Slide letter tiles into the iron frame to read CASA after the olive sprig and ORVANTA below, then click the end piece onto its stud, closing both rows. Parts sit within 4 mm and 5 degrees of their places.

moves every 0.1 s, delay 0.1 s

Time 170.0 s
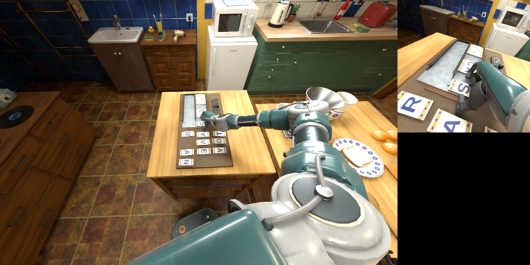C556 R503665380454589508495488599030t515515607i516576608m507544573r490541563l478540557e582577315 E478556

R498501522t500500499m500500501
R498501529r500499501
R498501529t499501499r500499501
R499501525t498502499
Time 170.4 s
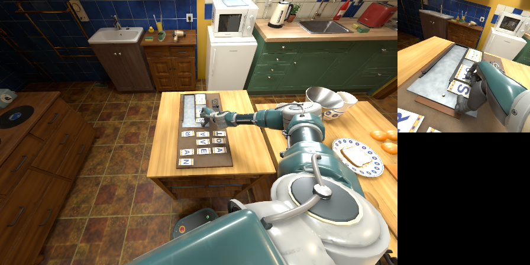C556 R502665389454588512496485599031t517514608i516576608m507544574r490541565l478540559e578578317 E478556

R499501518
R500498510t498502499
R500494502501500500500t498502499e500495502
R503489491
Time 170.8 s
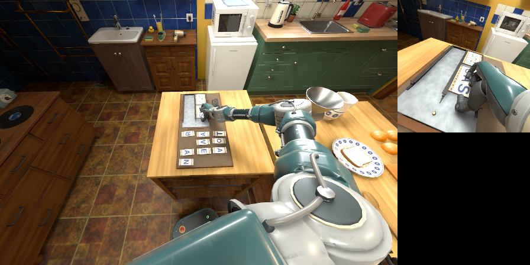C556 R502664397454588512496485599029t516515607i516576608m507544574r490540566l478540559e573578320 E478556

R506484479500499502500
R510485468498499504500t501501500
R514491460497499506500
R516496455496499507500t501501500
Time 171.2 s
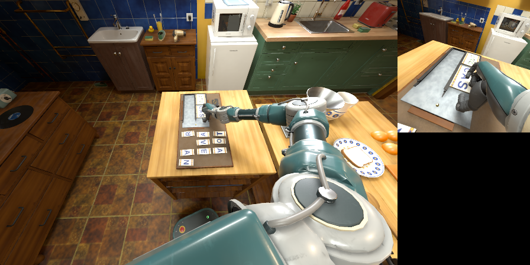C556 R505659389452587511496485599028t515517607i516576608m507544574r490540566l478540559e582574316 E478556

R517499453496499506500e531497474
R517499453496499505500
R517500453496499503500
R517501453496500500500
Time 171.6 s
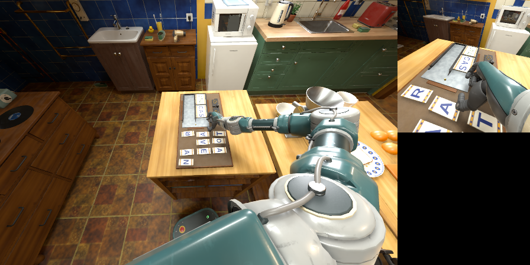C556 R512658370444583506496491599027t516518607i516576608m507544574r490540566l478540559e595573305 E478556

R517501453496500498500
R517501453496500496500
R517502453496500494500
R515503456497500493500
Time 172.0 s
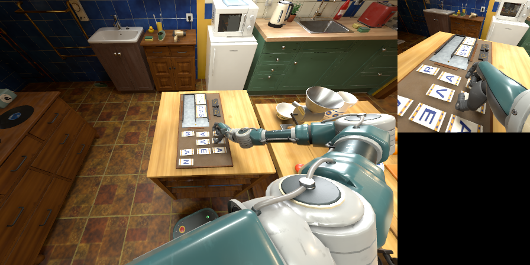C556 R520658349447585501496496600027t516518607i516576608m507544574r490540566l478540559e604568295 E478556

R513504462497500494500
R509505473498500496500
R505506485499499497500
R501506493
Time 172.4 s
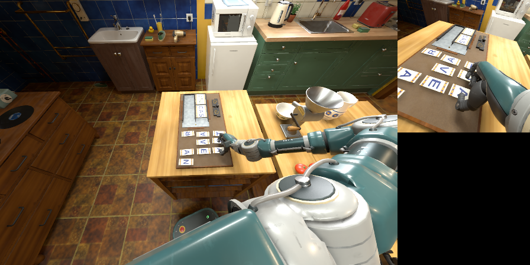C556 R526660335453588498497500600027t516518607i516576608m507544574r490540566l478540559e608564291 E478556

R500503497
hold
hold
hold
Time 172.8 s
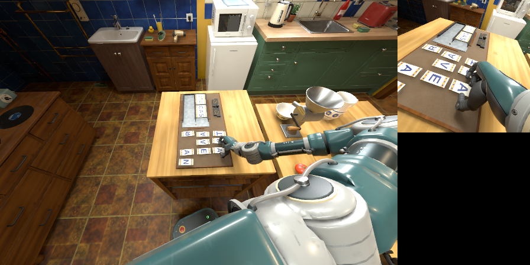C556 R527662332455589497495501600027t516518607i516576608m507544574r490540566l478540559e608564290 E478556

R499502499
R499506499e497502504
R499509499
R499510499500500500500
R500509498
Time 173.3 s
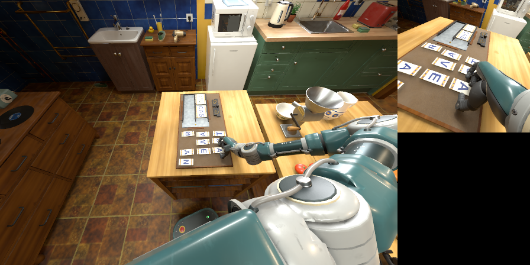C556 R527664332455589497495501600027t516518607i516576608m507544574r490540566l478540559e607565292 E478556

R500506499
R500503499
hold
hold
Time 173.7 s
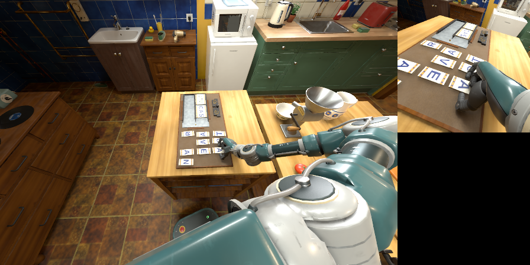C556 R527667332455589497495501600027t516518607i516576607m507544574r490540566l478540559e607567292 E478556

R499502499t501503500i500498500
Rt501505500i500495500
hold
hold
Ri500495501
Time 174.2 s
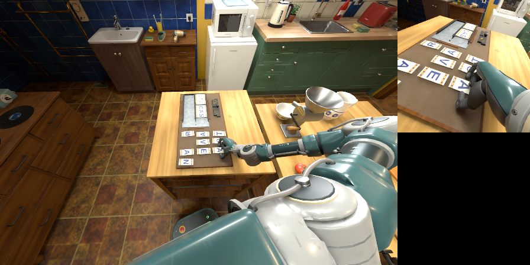C556 R527667332455589498496500600022t517522607i517574607m507544574r490540566l478540559e607567292 E478556

hold
Rt499496500
Ri500495500
Ri501495500
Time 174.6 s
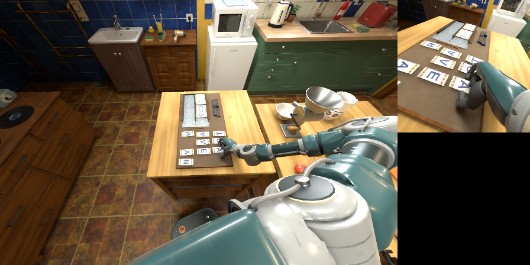C556 R527666333455589498496500600020t517523607i517572608m507544574r490540566l478540559e607567292 E478556

Ri501495500
Ri501495500
Rt500502499i500499499
Rt500505499i500498498m500500497r500500498l501500498
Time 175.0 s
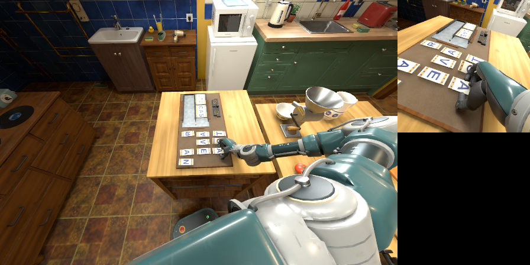C556 R527667332455589498496500600021t516519606i518566608m507544574r490540566l478540559e607567292 E478556

Rt501508499i501496498r500500497
Rm500500497l501500497
R500498500i501492498m500500497r500500497
R499493501m500500497r500500497l501500498
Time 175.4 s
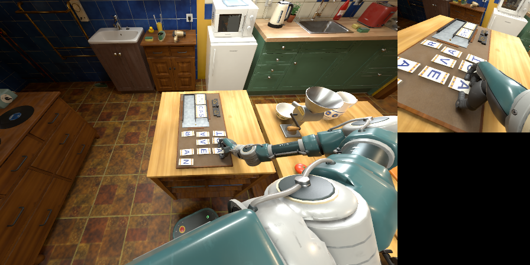C556 R527667332455589497495501600018t517522607i518568608m507544571r490540563l479540557e607567293 E478556

R498485502i500492497m500500497l500500498
R496480504500500501500t499502498i500495498m500500497r500500497l500500498
R490483516500500504500t499501498i501496498m500500497l500500498
R483489530500500507500r500501498l500501498
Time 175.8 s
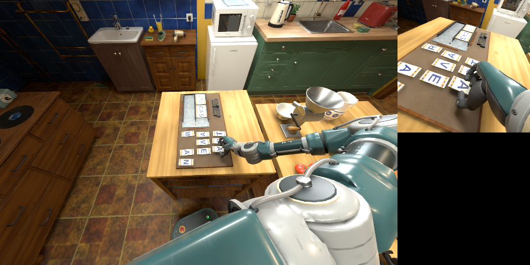C556 R526662333455589497496501600018t517522607i517567608m507544568r490540560l479540555e608564291 E478556

R479495539499500508500i501495498
R478497542499500507500r499502500
R477498542500500504500e481510523
R477499542t499503499m500501499r500501500e477507527
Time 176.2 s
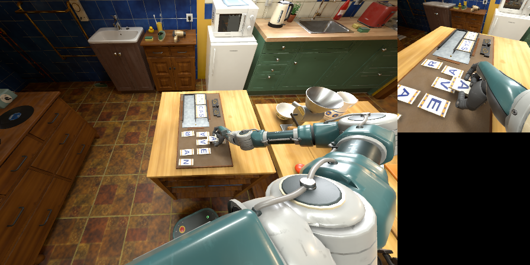C556 R519659346446584496495502600019t517522607i518567608m507544566r490541558l479541553e603568297 E478556

R477500542501501497500i501494498r500501498l500501499e473504530
R478502540501501493500t499504498i501493497m500501498e469500532
R480501535501500492500t500505498i501492497l500501499
R484502528501500493500i501491496l500500499
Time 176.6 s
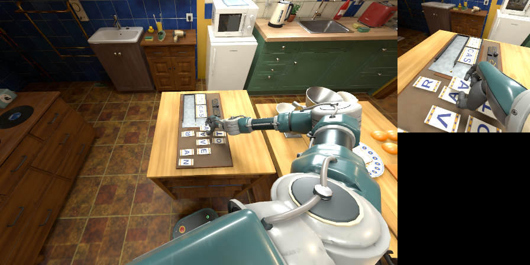C556 R508660367448585496496502600019t516522607i517568608m507545565r490543557l478541552e591570309 E478556

R490503517501500495500m500500499r500500499
R495504508500500497500t499504498i501493497
R498502502
R499500500t499501498i501495498
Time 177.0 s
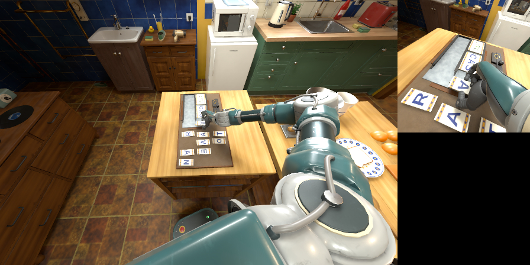C556 R504661376454589496495502600019t517522607i517568608m507545563r490543556l478542551e583570316 E478556

Rm500500501r500500501l501500501
Rm500500502
Rr500500502l501499502
hold
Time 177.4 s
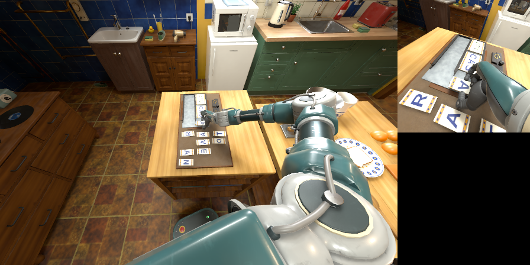C556 R503662376455589497496502600019t516522607i517567608m507545564r490542557l479541552e583570317 E478556

hold
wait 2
R500502499501501500500m500499501
R500505500
R500507501
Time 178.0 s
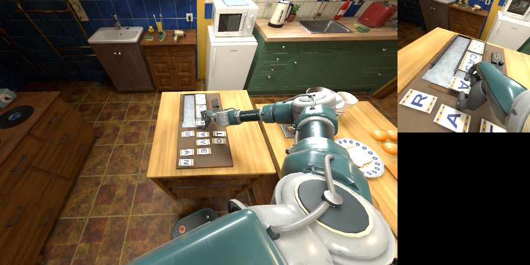C556 R503662376455589497496501600019t516522607i517567608m507545565r490542558l479541553e583570316 E478556

R499508501
R499507500
R500505499
R500502499501501500500
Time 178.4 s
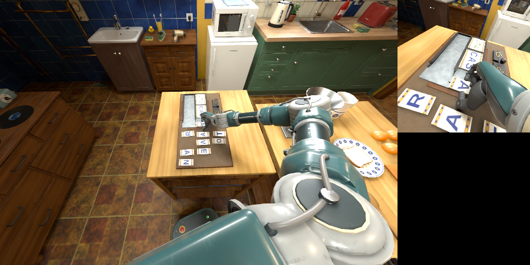C556 R503666377455589497496501600019t516522607i517567608m507544566r490542558l479541553e581573316 E478556

hold
Rt500503499i501495498
Rt500504499i501494498m500501499r500500499l500501499
Rt500503499i501495499
R500501500t500501499i500498499m500500499l500500499
R500501501t500499500i499500500m500499501r500500501l500499501
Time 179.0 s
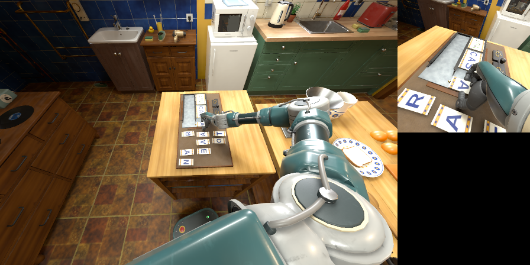C556 R503666377454589498497500600019t516522607i518568608m507545565r490542558l479541552e581574317 E478556

R500501502t499498500i499501500r500500501
R500501502t499497500i500502500
R500500500501500499500t498497500i500503500
R499499500503500500500t498495501i500507500m500500501r500500501l501500501
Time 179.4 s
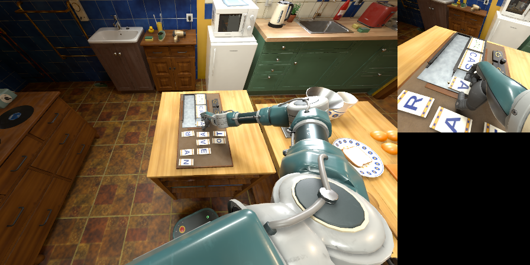C556 R503666378454589498497500600020t517520607i517568608m507544566r490542559l478540553e581574317 E478556

R499499499505499500500i499506500m500500504r500500502l500500502
R499499498507499500500t498496501m500500506r500500503l500500503
R499499498507500500500t498497500m500500506r500500503l500500503
R499499499507500500500t498497500l500500503
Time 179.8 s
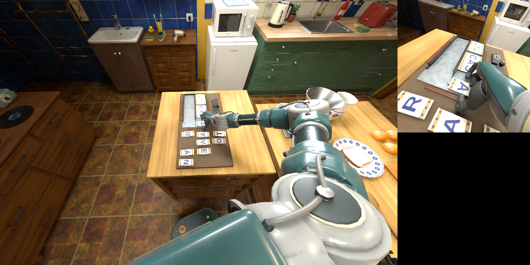C556 R503665379455589502496495600027t516517607i517575608m507544568r490542560l478540554e582576315 E478556

R499499501507500500500t499497500m500500502r500500502
R499499504506500500500r500500502
R498500511504500501500m500500501l500500501
R498501518t500500499r500499501
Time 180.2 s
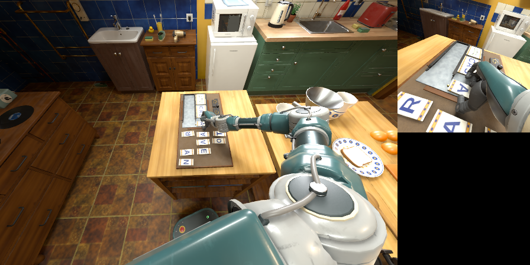C556 R503664380455589511496486599031t515514607i516575608m507544573r490542563l478540558e583580313 E478556

R499501521t500501499r500499501
R499501521t499502499l501499501e488498509
R499501517501500499500r500499501
R499501513t499502499
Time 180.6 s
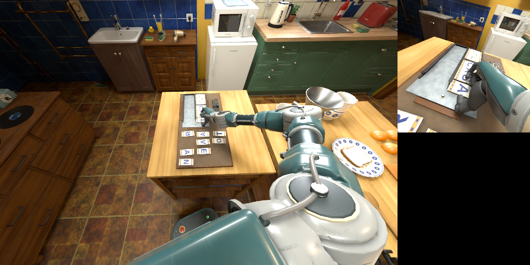C556 R503664389454588512496484599030t517514607i516575608m507544574r490541565l478540559e579580316 E478556

R500501507r500499501
Rt498502499
Rt498502499
R500500500501500500500
